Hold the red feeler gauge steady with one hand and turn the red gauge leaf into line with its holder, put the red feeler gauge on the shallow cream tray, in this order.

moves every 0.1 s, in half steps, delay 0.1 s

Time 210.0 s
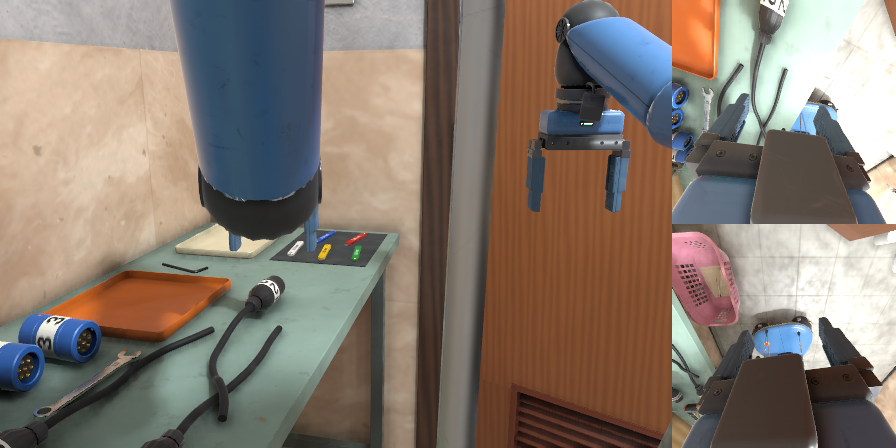C514 R580544447500600500600500493094e589510371 L477556443500600500600500493094e484519367

hold
B501499501
B502498503
R500500500 B504496506
B507493509
B510490512
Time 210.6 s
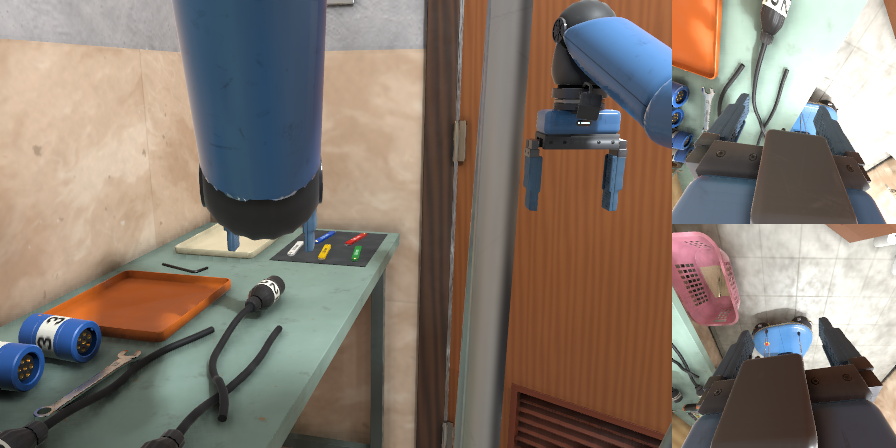C514 R579544449500600500600500494094e589510373 L476556443500600500600500494094e484519367

B512488516
B514486519
B516484521
B518483523
B520481526
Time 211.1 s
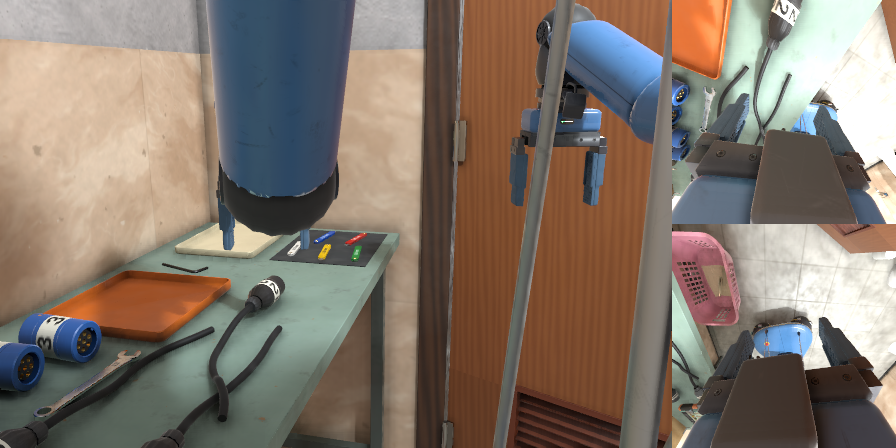C514 R576544458500600500600500501094e592510382 L474556446500600500600500501094e487519370

B522479529
B524477532
B526475534
B528473536
B529472538
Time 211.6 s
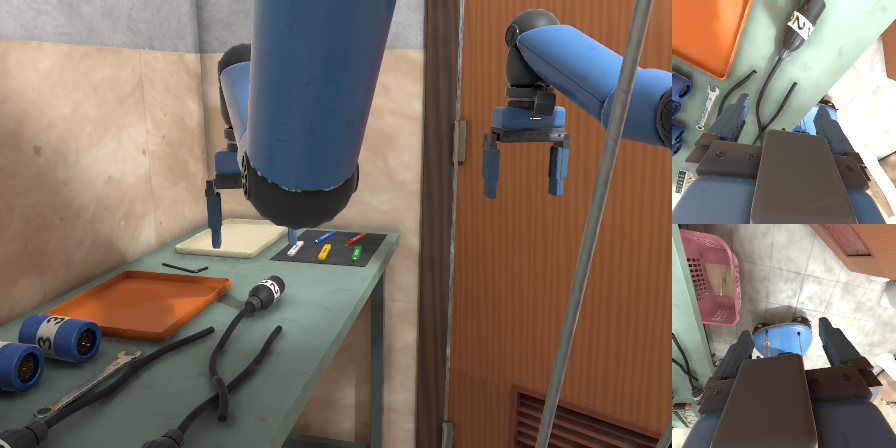C514 R570544474500600500599500513094e593510399 L470556449500600500599500513094e491519375

B530472539
B532471541
B533469542
B534468544
B534468545
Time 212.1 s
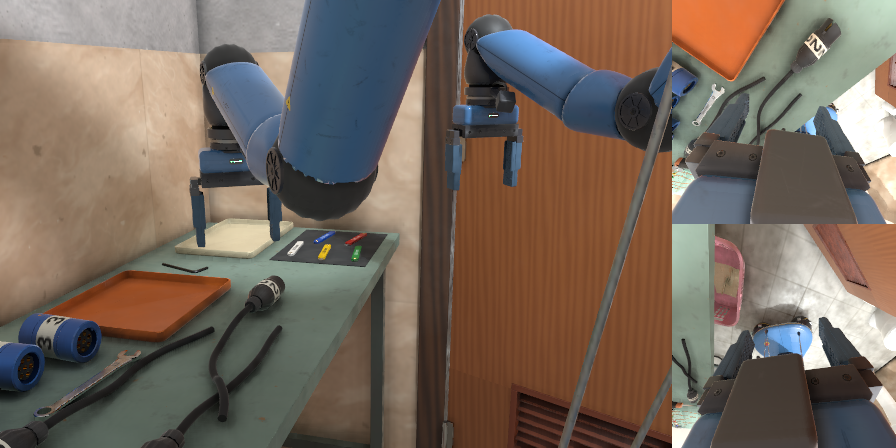C514 R558544493500600500596500529094e593510423 L463556453500600500596500528094e496519383

B535467545
B536466545
B536466546
B536467547
B536467547
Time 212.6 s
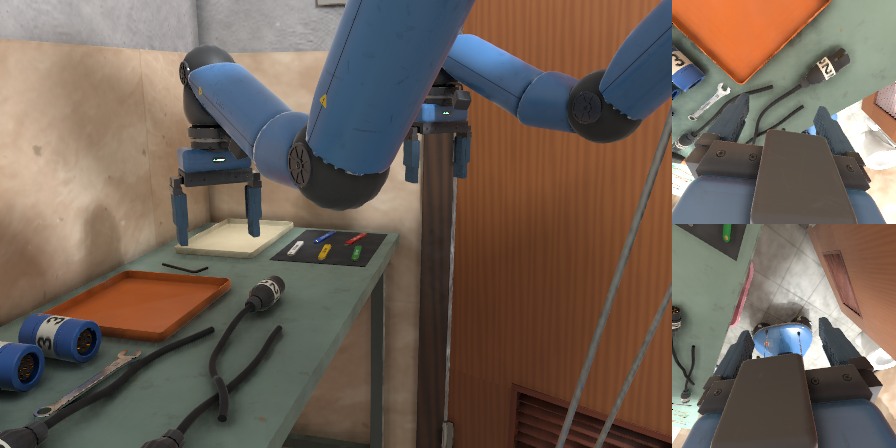C514 R542545512500600500589500545094e589510449 L455556456500600500589500545094e500519393

B536467546
B535467546
B535467545
B534467544
B534468544
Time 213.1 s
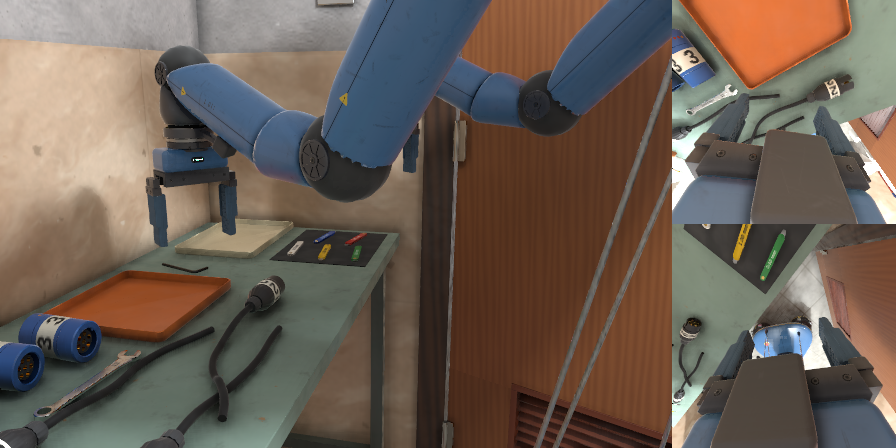C514 R522545528500600500580500560094e579510474 L446556458500600500580500560094e502519403

B533470542
B532471541
B530472539
B528473537
B527474535
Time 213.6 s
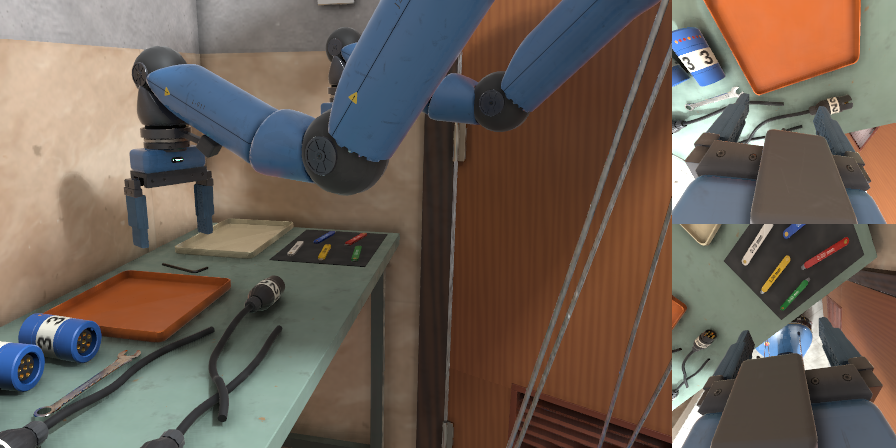C514 R503545538500600500570500571094e567510495 L439557458500600500571500571094e502519413

B525475533
B523477531
B522479529
B520481526
B518483523
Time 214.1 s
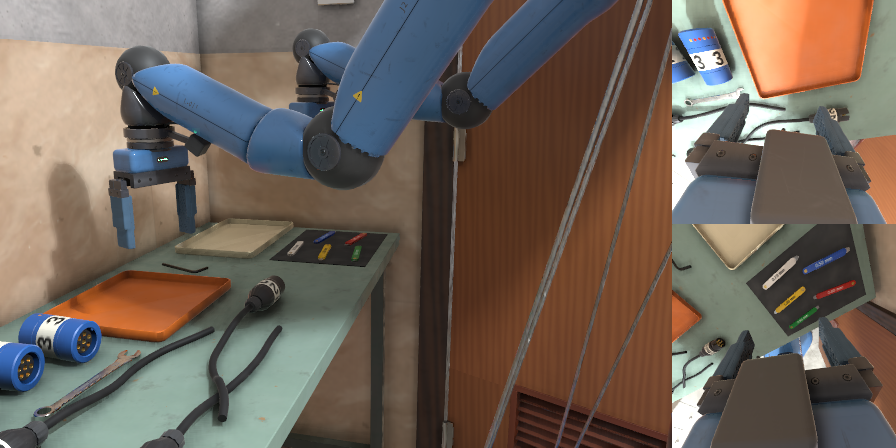C514 R486545546500600500560500580094e555510510 L433556457500600500560500580094e501519420

B515485520
B513487518
B511489515
B509491512
B506493508
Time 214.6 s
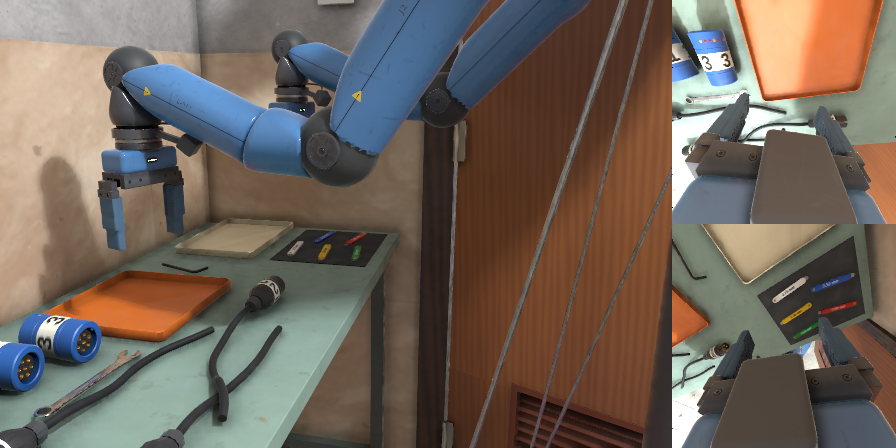C514 R476545548500600500555500584094e547510519 L430556456500600500555500584094e500519425

B504496505
hold
B501499501
L501498497 B501499501
B501499502
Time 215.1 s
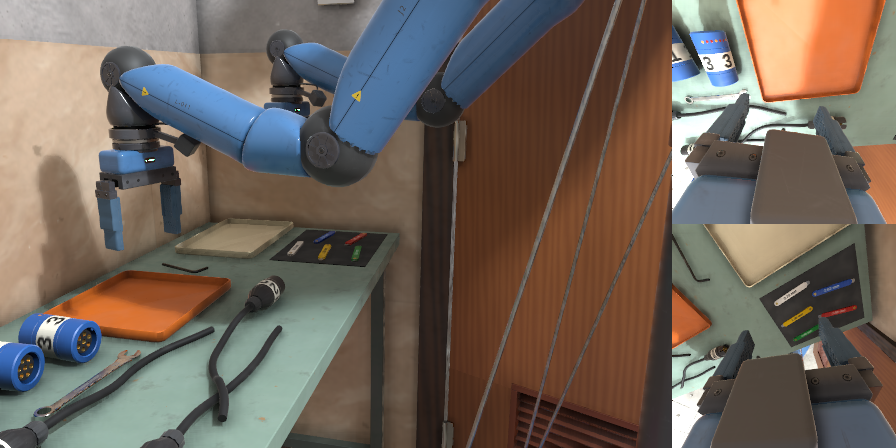C514 R474544548500600500553500585094e545510521 L429556456500600500554500584094e500519426

B502498503
B503497504
B504496504
B504496505
B504496506
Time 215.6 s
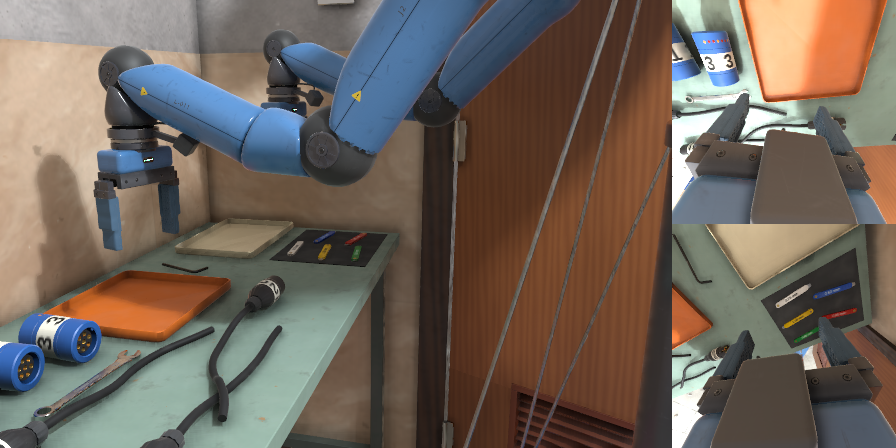C514 R472545549500600500552500585094e544510522 L428556456500600500552500585094e500519427

B505495507
B506494507
B506494508
B506494508
B506494509
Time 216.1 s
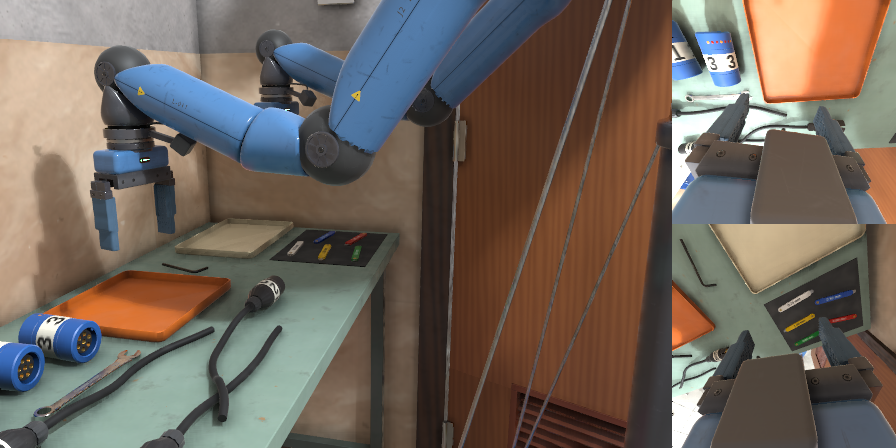C514 R468545550500600500550500587094e541510524 L427556455500600500550500587094e499519428

B507493509
B507493510
B507493510
B507493510
B508492510
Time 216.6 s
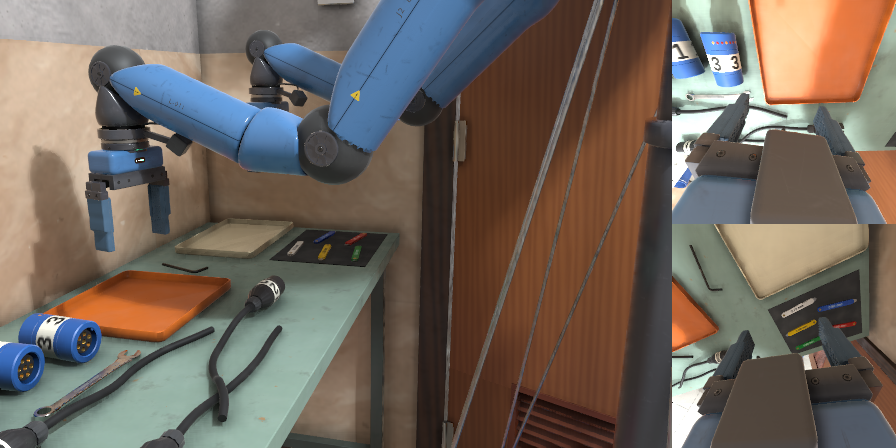C514 R463545550500600500547500588094e537510528 L425556455500600500547500588094e498519430

B508492510
B508492510
B507493510
B507493509
B507493509
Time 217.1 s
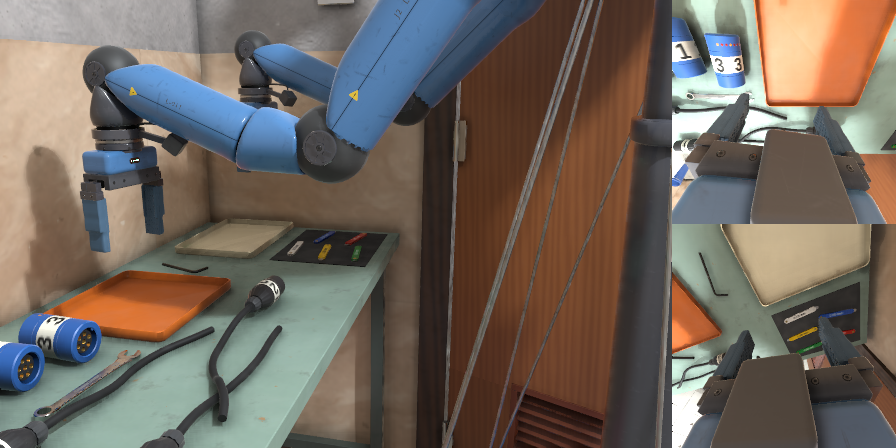C514 R458545551500600500543500590094e532510531 L424556454500600500543500590094e498519432

B507493509
B506494509
B506494508
B506495507
B505495507
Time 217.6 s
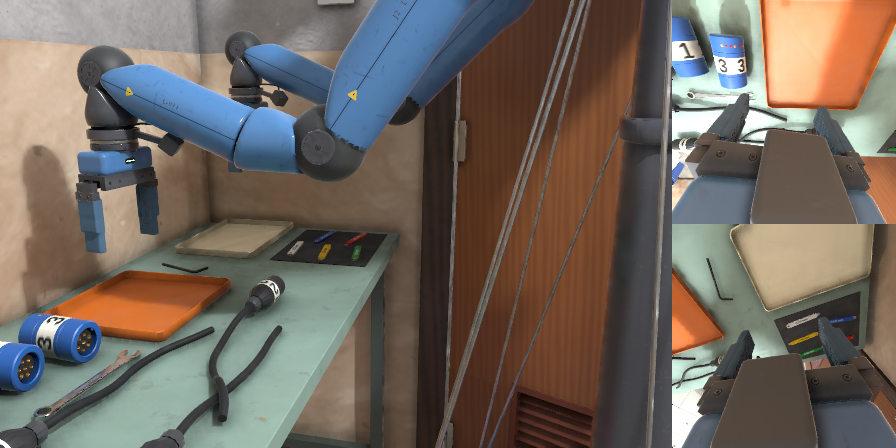C514 R453545552500600500540500592094e528510534 L422556454500600500540500591094e497519434

B504495506
B504496505
B504497504
B503497504
B502497503
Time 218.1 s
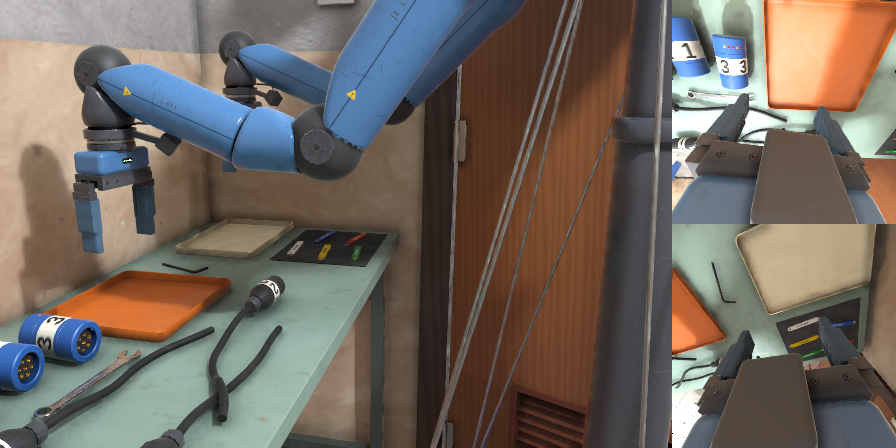C514 R450545552500600500538500592094e525510536 L421556453500600500539500592094e496519435

B501498502
hold
hold
hold
hold
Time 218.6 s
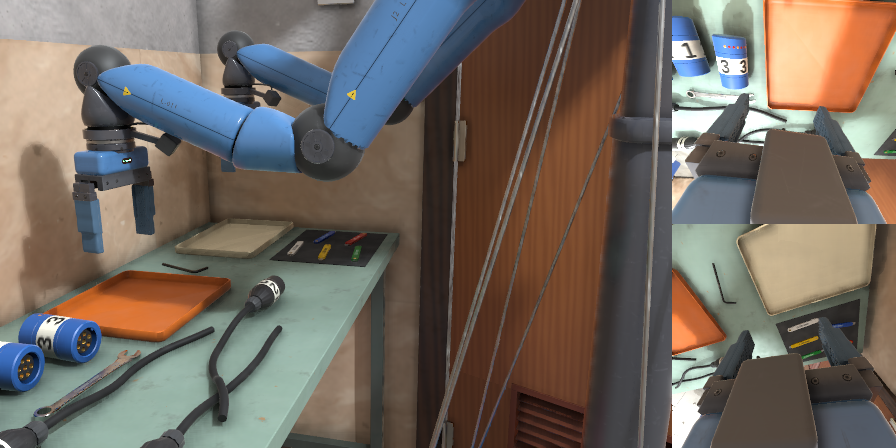C514 R450545552500600500538500593094e524510537 L421556453500600500538500592094e496519436

hold
hold
hold
hold
hold
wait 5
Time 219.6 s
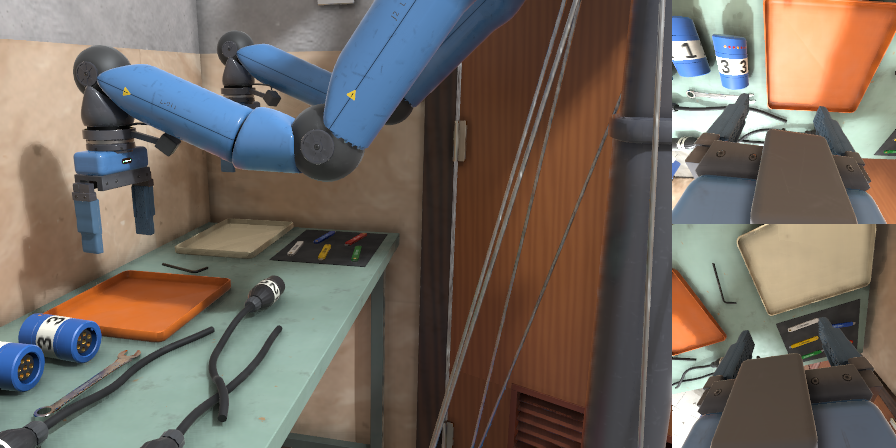C514 R450545552500600500538500593094e524510537 L421556453500600500538500592094e496519436

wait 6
R502512499500500500460 L507500508503502497460
R504524501500504500460 L515504520509502495460
R516526505500514500460 L524506534516504491460
R531522511500524500500 L532508547523506486500
R543522516500530500460 L535508552526506483460
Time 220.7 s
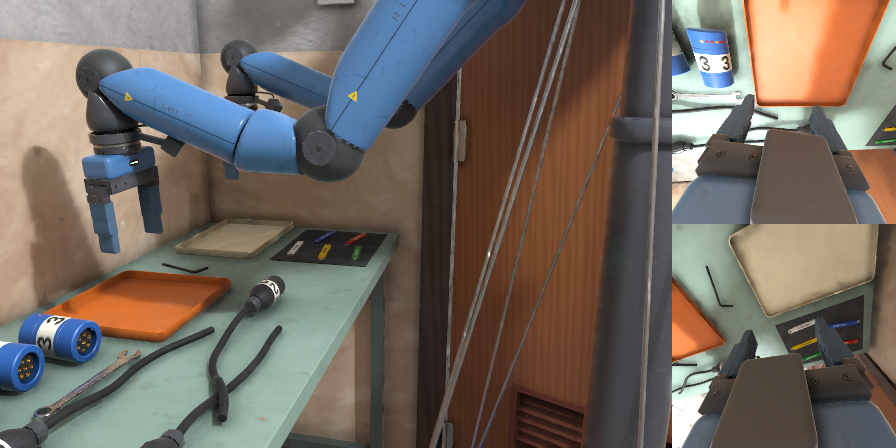C514 R452549553500600500545500590077e526511537 L425557459506599509540490591073e497520436

R549522516500536500470 L538508553526506483460
R549522516500538500500 L538508553526508483473
R549522516500538500500 L537508551526508483500
R550522518500538500500 L537508551525506486500
R550522518500538500500 L537508551525506486500
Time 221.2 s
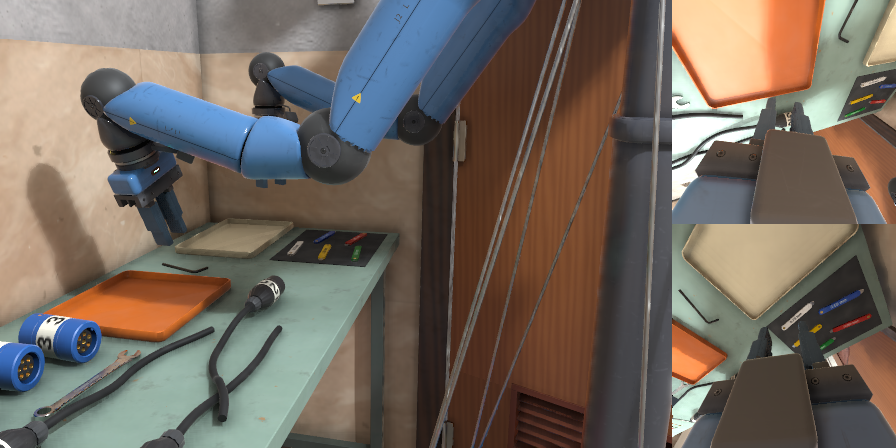C514 R465555557500600500572500569040e538520537 L435560473522592531542462582024e498520436

R549522516500538500500 L537508551526506483500
R547522516500538500500 L537506551526506483500
R547522516499538498500 L537506551527508485500
R549522516499538498500 L535506552527508485500
R549522516500538500500 L535504550526506483500
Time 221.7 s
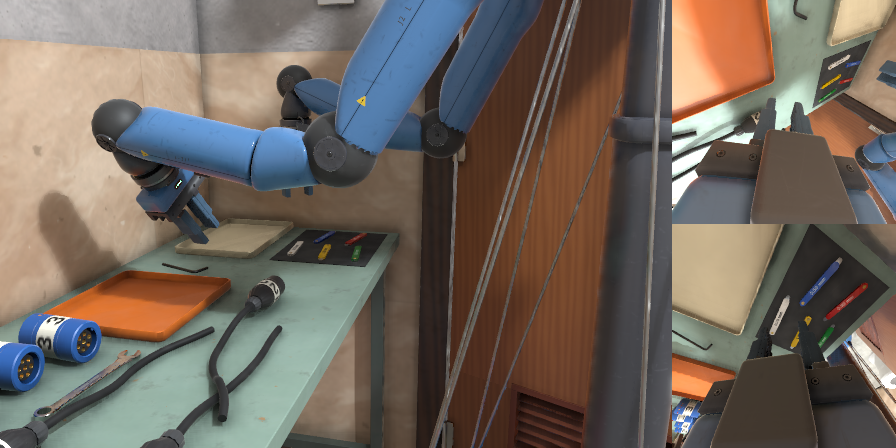C514 R479562562500600500592500538040e550526537 L446562488538578550540437567024e500522437

R550522518500538500500 L537504549524506484500
R550522518500536500500 L537504549524506484500
R549522516502536499500 L537504549527506485500
R549522516502538499500 L537504549527506485500
R547522516500538500500 L535506550524506484500
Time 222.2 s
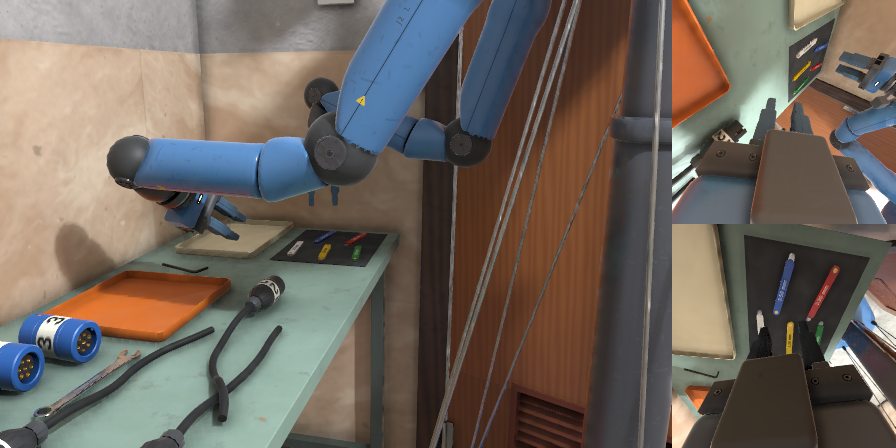C514 R492568566500600500600500503040e562530535 L456564501552557564532418547024e501522439

R547522516500538500500 L534504548524508484500
R550522518499538498500 L534502546525508486500
R550522518499538498500 L535502545525506486500
R547522515500536500500 L533502544525504486500
R537518511500528500500 L526502534519504488500
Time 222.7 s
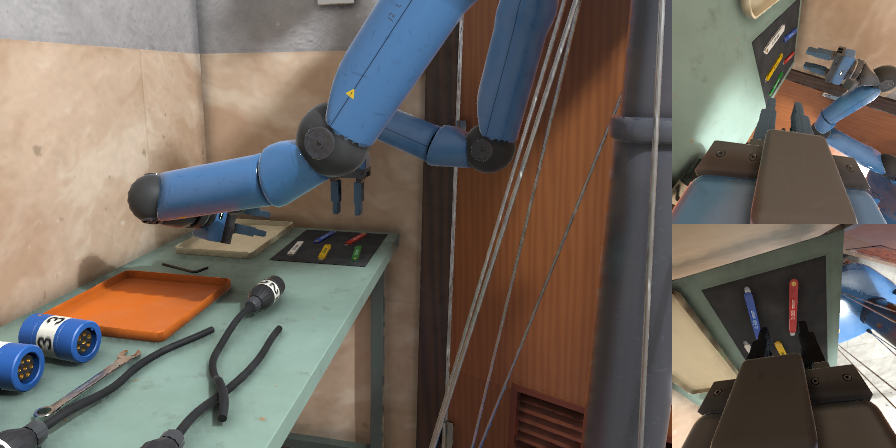C514 R506574571500600500594500467040e572533532 L466565515563532570521405525024e498519444

R528512510500520500500 L516502522512504492500
R514506506502512499500 L507502510
hold
hold
hold
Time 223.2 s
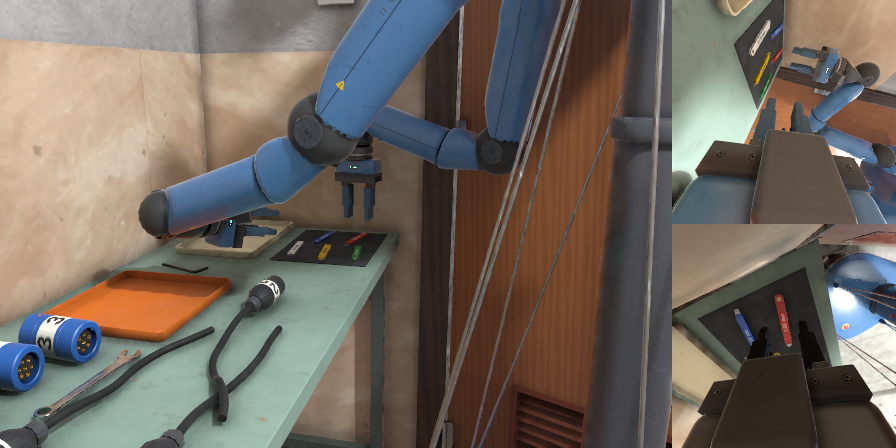C514 R511576573500600500589500454040e577533530 L469565519566523571516403517024e495516447

R506518511500498500488
R511536520
R511548520
R509550514
R504538507
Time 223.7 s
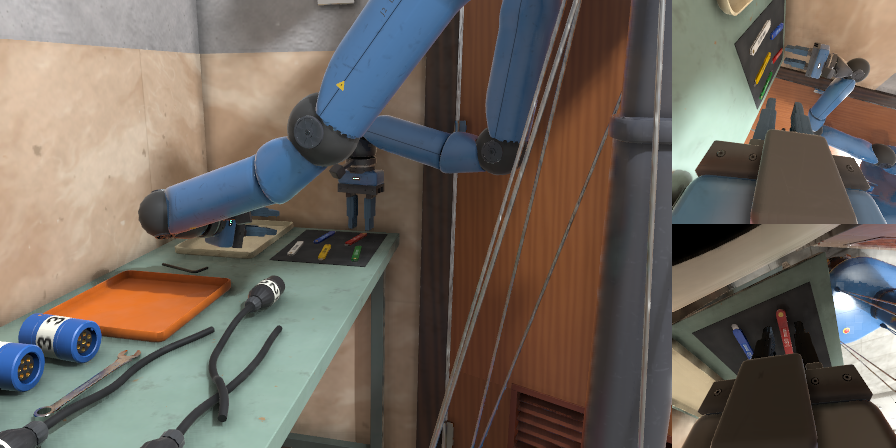C514 R512585576500600500589500455028e577533530 L469565519566524571516403517024e495516447

R503524501
hold
R502504499
hold
hold
R502504499500500500472
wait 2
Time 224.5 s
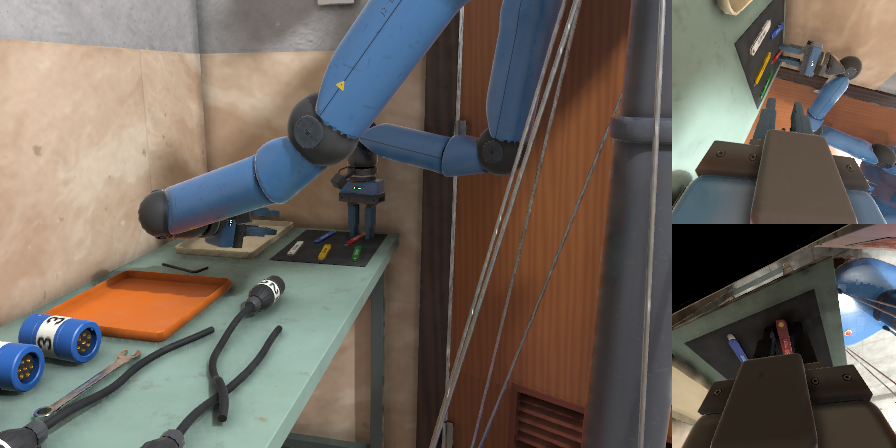C514 R513589577500600500589500455028e577533530 L469565519566523571516403517024e495516447

hold
hold
hold
hold
hold
R500486500
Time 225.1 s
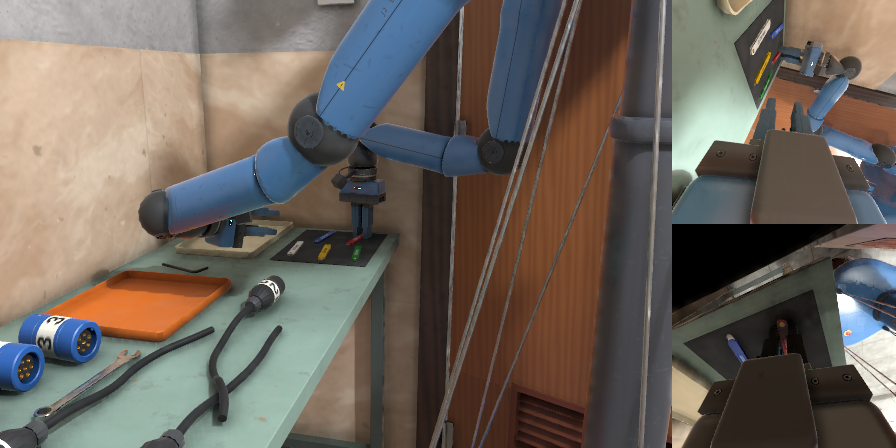C514 R513589577500600500589500455013e578533530 L469565519566523571516403517024e495516447

R497468499
R492448494498496501500
R485438486499488503500
R471454469497478505500
R457476457494468508500
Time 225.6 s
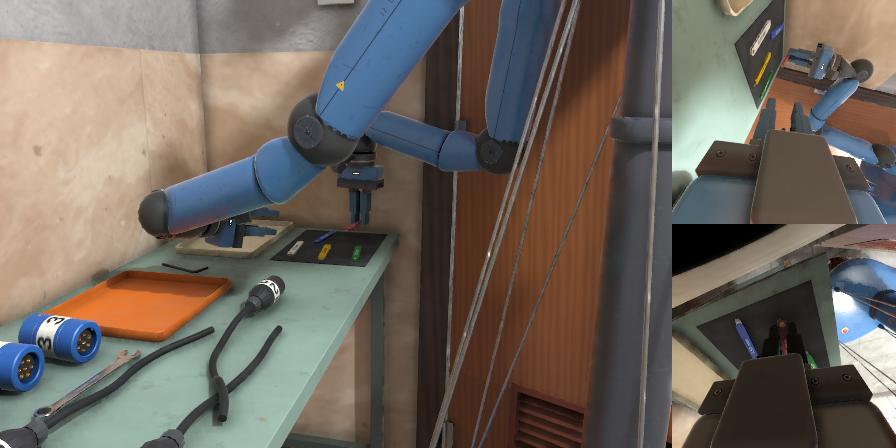C514 R512581576499600500590501457013e577533530 L469565519566523571516403517024e495516447

R451486453495464510500
R451490451495464510500
R450492449495464510500
R450492449495462512500 L503500501
R453490450494462513500 L510500512
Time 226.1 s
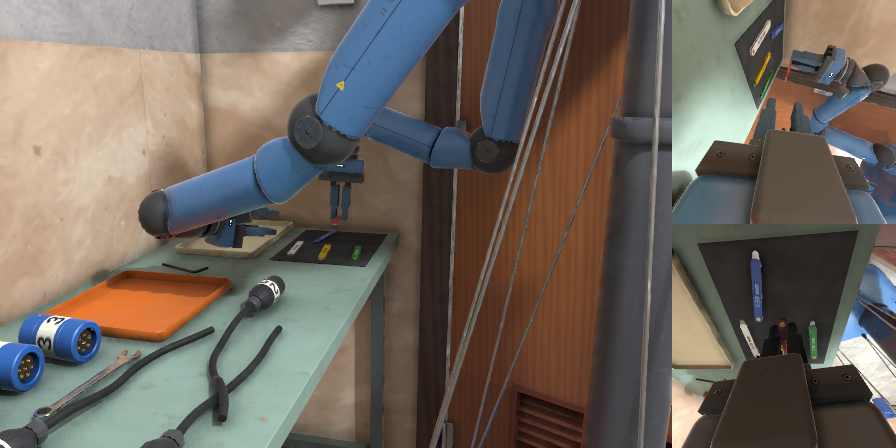C514 R498575562492599494599508490013e573533531 L469565519566523571516403517024e495516447

R453490450493464511500 L520500523499502498500
R453492450495464510500 L529504533
R453492452495464510500 L534510540
R463492462496472508500 L536512541
R472492471497480505500 L535512537
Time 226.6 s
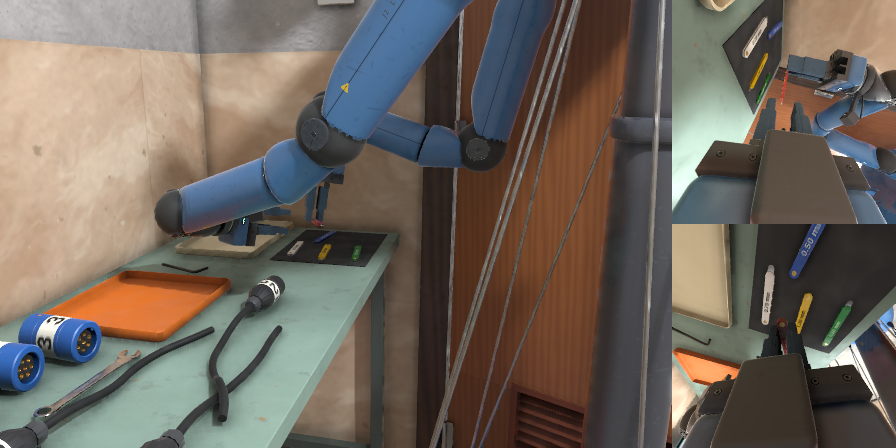C514 R485573549486598485595518525013e567532531 L475566525567523570516403517024e498517450

R487496485497490503500 L527508527
R497498497499496503500 L518506515
L508502506
hold
hold
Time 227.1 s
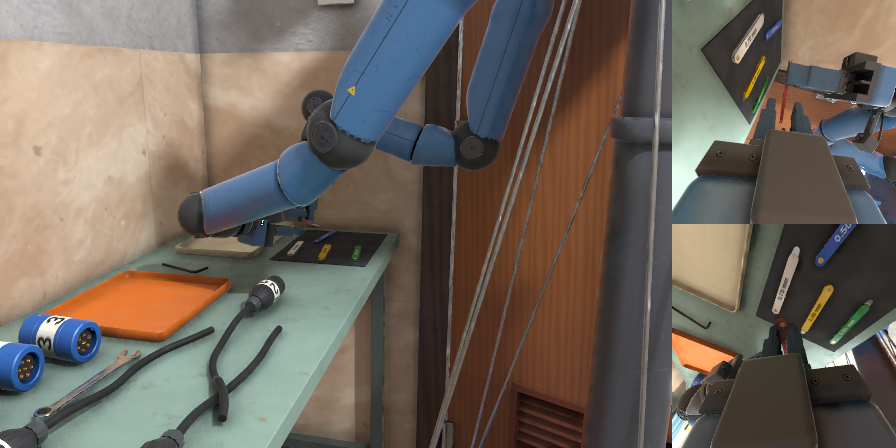C514 R481572545484597482592521534013e565531531 L481569532567523570516403517024e501518452

hold
L506500506
L515502514498498501500
R502500499 L522506522
L525508526
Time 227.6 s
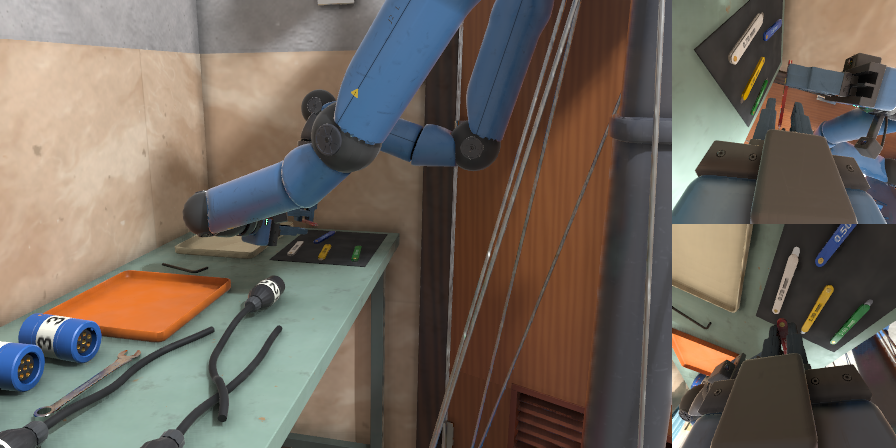C514 R481572545484597482592521534013e565531531 L483569534567524571516403518024e503519452

L521506521
L512504513
L506502506
hold
hold
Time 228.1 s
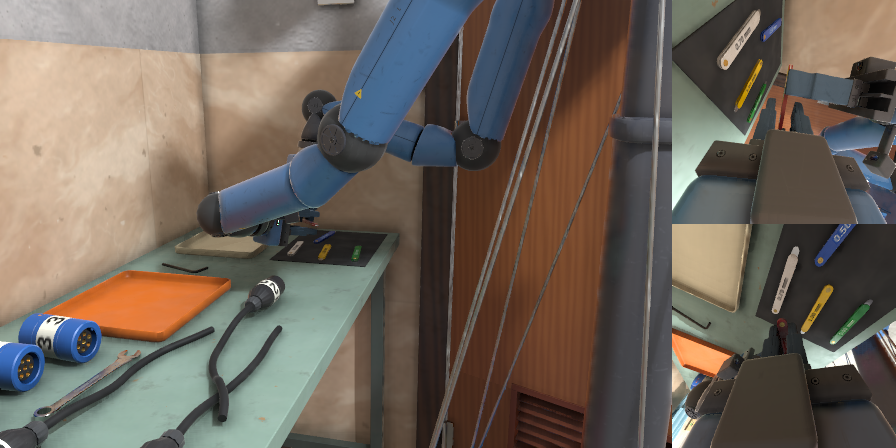C514 R481572545484597482592521534013e565531531 L487570538567524571516403518024e505519454

L500498500500500500476
hold
L500500500
hold
hold
hold
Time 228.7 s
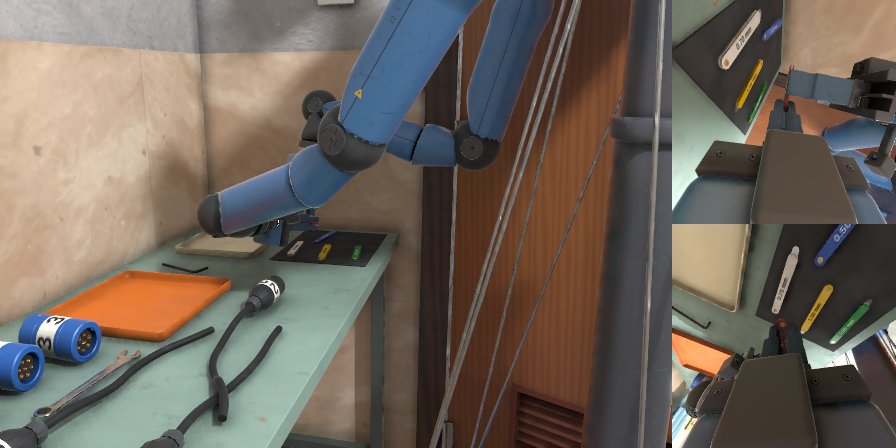C514 R481572545484597482592521534013e565531531 L487570538567524571516403518004e505519454

hold
hold
hold
R500500500500500500512
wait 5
R500496500
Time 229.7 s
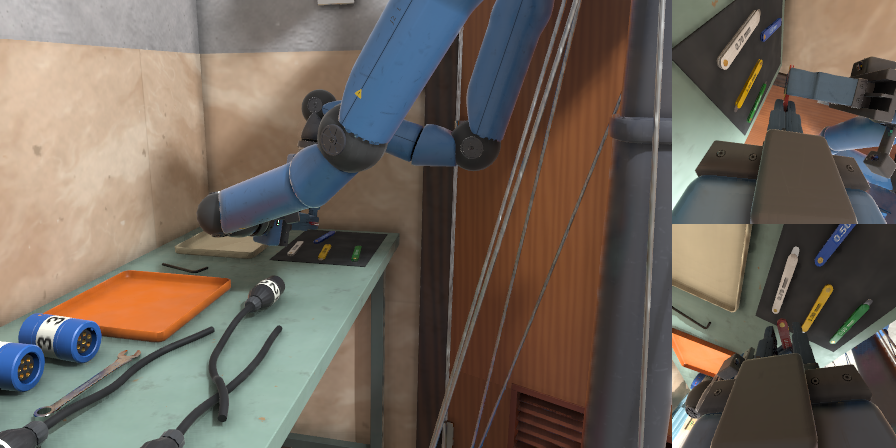C514 R481572545484597482592521534025e565531531 L487570538567524571516403518004e505519454

R506480500
R511464496
R521464472
R528474443
R534484422
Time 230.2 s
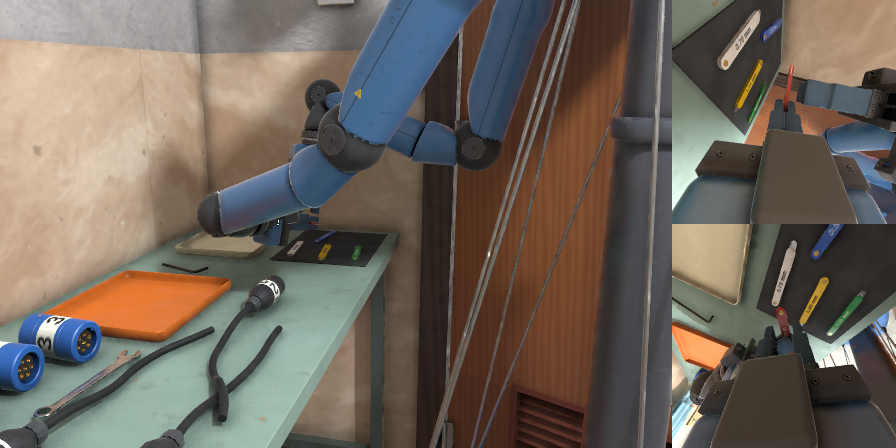C514 R483566542484597482592521534025e566532530 L487570538567524571516403518004e505519454

R534492416
R525504433
R513516456
R503528476
R497532490
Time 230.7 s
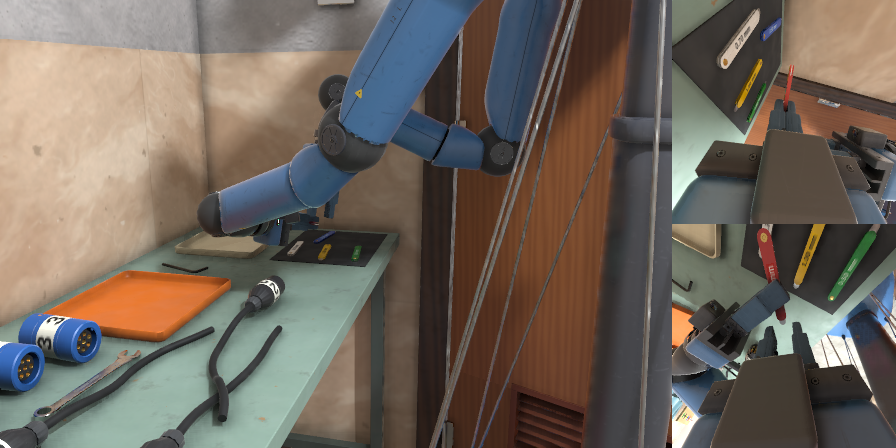C514 R491565524484597483592521534025e575533526 L487570538567524571516403518004e505519454

R497522497
hold
hold
hold
hold
R512502505
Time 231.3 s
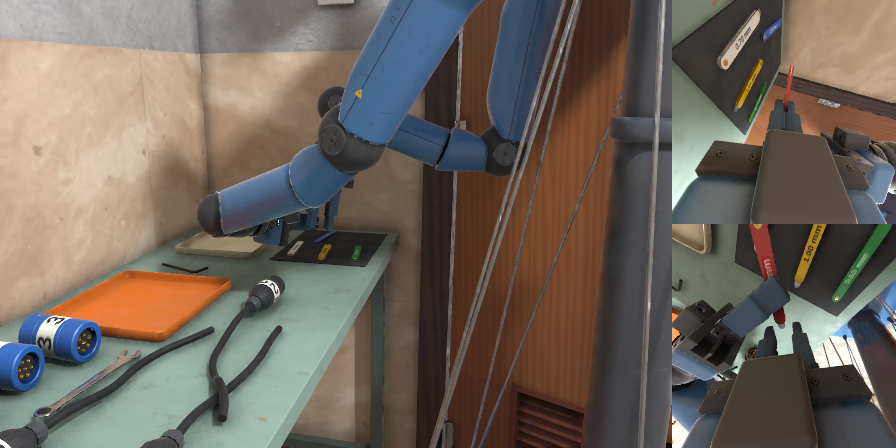C514 R490570523484597482592521534025e576533525 L487570538567524571516403518004e505519454

R525504511
R532506515
R536508520
R541512535
R542516552
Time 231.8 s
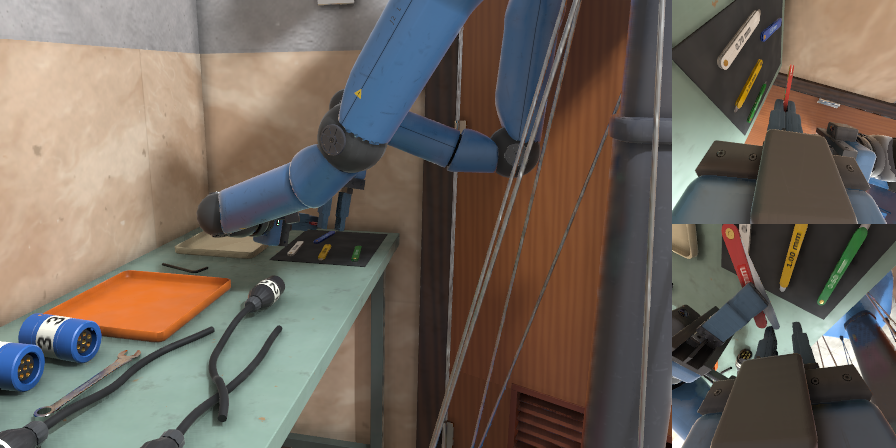C514 R496571526484597482592521534025e582534525 L487570538567524571516403518004e505519454

R530518568
R520518582
R508518585
R496516585
R481512584
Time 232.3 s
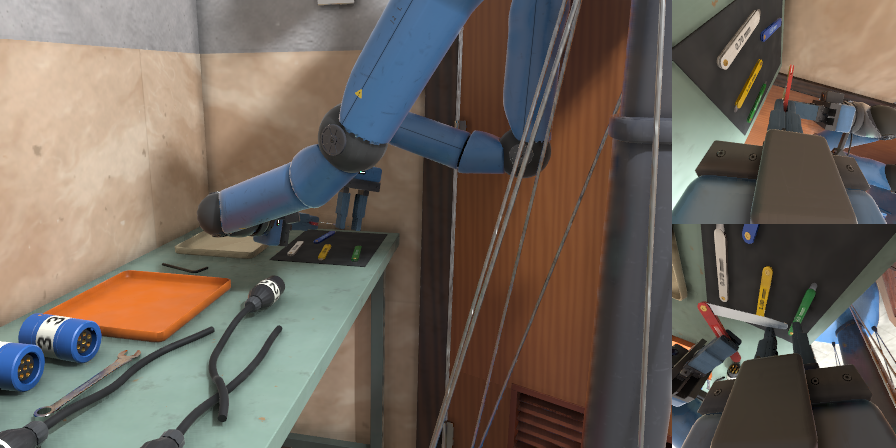C514 R504576545484597481592521534025e585534524 L487570538566524571516403518004e505519454

R467508580
R447502565
R429496548
R425492528
R430488510
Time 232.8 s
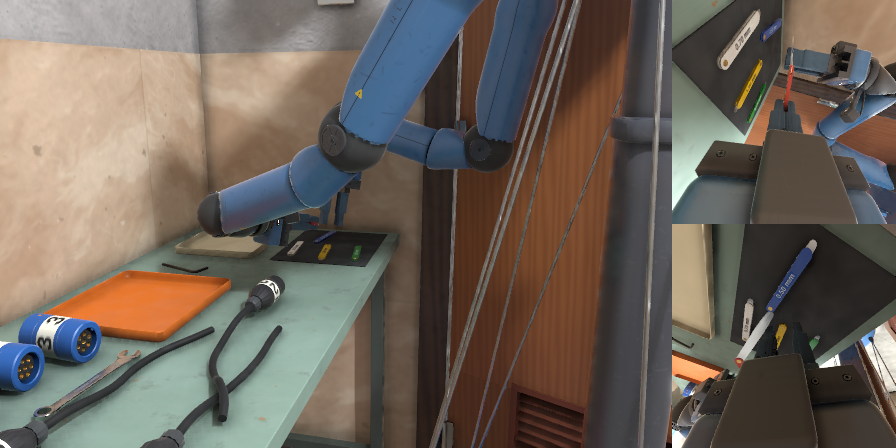C514 R493578564484597482592521534025e569532534 L487570538566524571516403518004e505519454

R447488498
R462490493
R479494494
hold
hold
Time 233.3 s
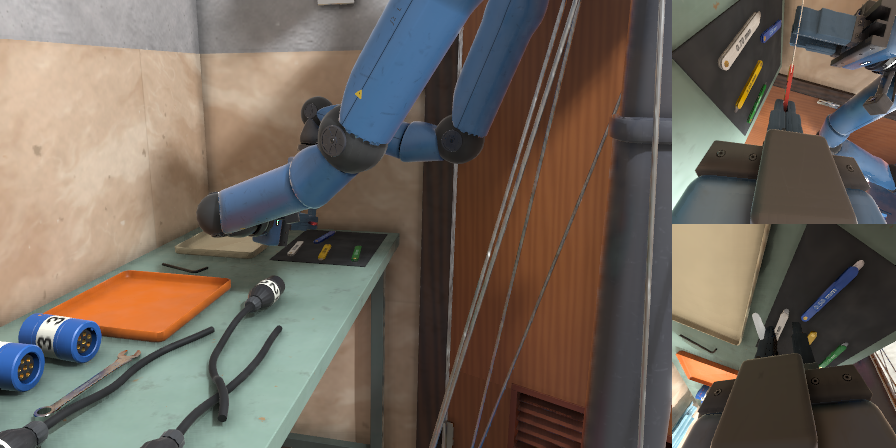C514 R480576565485597482592520534024e559529538 L486570538566524571516403518004e505520454

hold
R507484496
R512470486
R510468453 L503500501500502500500
R507474422
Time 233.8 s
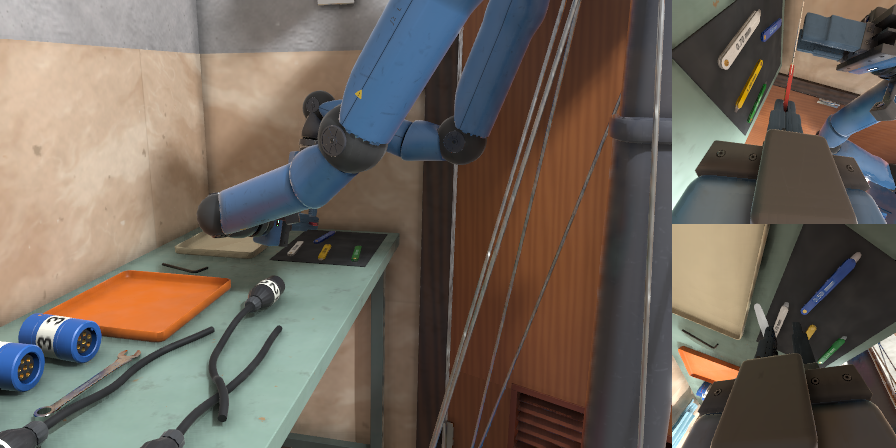C514 R481572563484597482592521534025e560529538 L487570538566524571516403518004e505520454

R504484419
R503494432
R499506458
R496518482
hold
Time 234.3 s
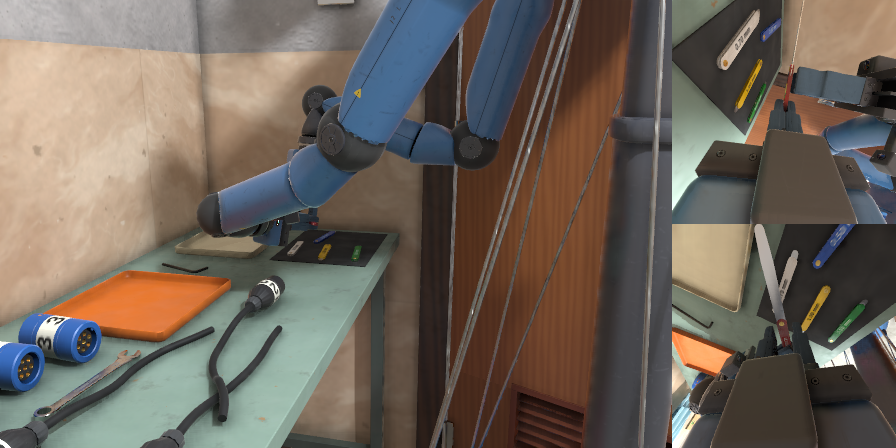C514 R481570546484597483592521534025e564531532 L487570538567524571516403518004e504519454

R500504500
hold
hold
R500498500500500500475
hold
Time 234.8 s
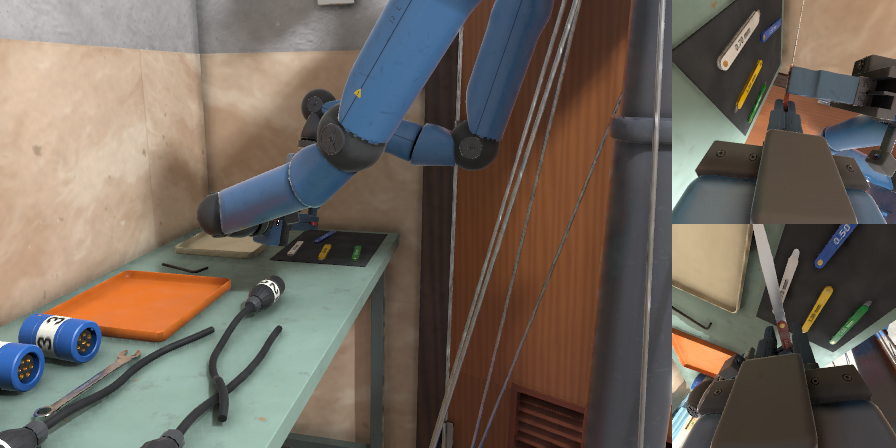C514 R481571545484597482592521534025e564531531 L487570538567524571516403518004e504519454

hold
hold
hold
hold
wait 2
L502500499500500500520
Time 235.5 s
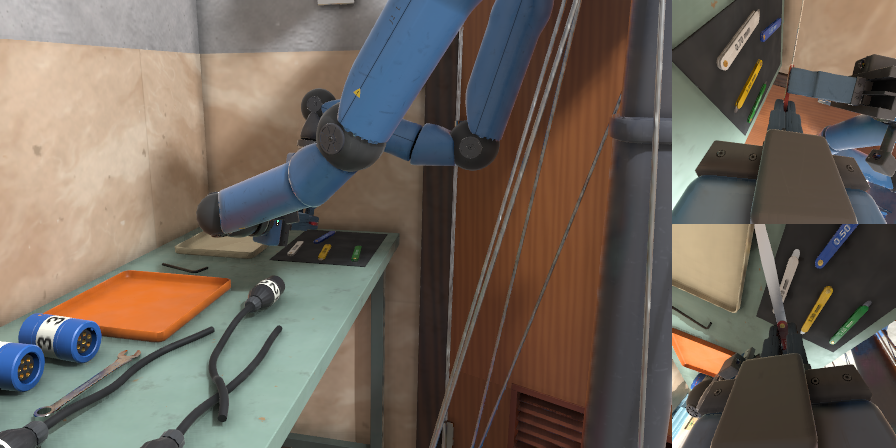C514 R481571545485597482592521534013e564531531 L487570538567524570516403518004e504519454

hold
R500500500
hold
hold
L500498500
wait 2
